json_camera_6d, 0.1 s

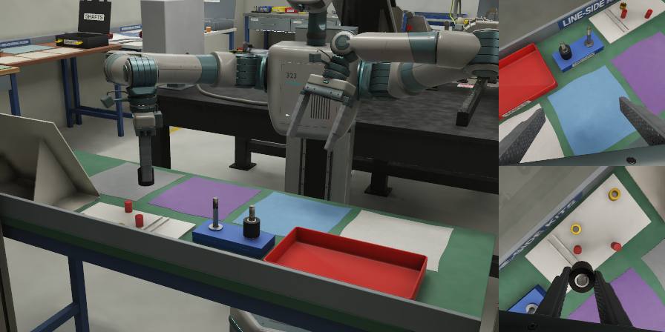R -263 18 1404, -2 94 34, -25 -33 91, 39. L 158 -69 1436, -36 93 3, -64 -27 72, 128. Base. Camera 645, 1 -94 -34
{"right": {"position": [-0.263, 0.018, 1.404], "rotation": [-0.968, 0.070, -0.240, -0.250, -0.333, 0.909], "gripper": 0.039}, "left": {"position": [0.158, -0.069, 1.436], "rotation": [-0.681, -0.244, -0.690, -0.635, -0.273, 0.723], "gripper": 0.128}, "base": [0.000, 0.000, 0.000]}

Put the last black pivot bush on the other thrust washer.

{"right": {"position": [-0.212, 0.013, 1.381], "rotation": [-0.931, 0.113, -0.348, -0.366, -0.319, 0.874], "gripper": 0.000}, "left": {"position": [0.158, -0.069, 1.436], "rotation": [-0.681, -0.244, -0.690, -0.635, -0.273, 0.723], "gripper": 0.128}, "base": [0.000, 0.000, 0.000]}
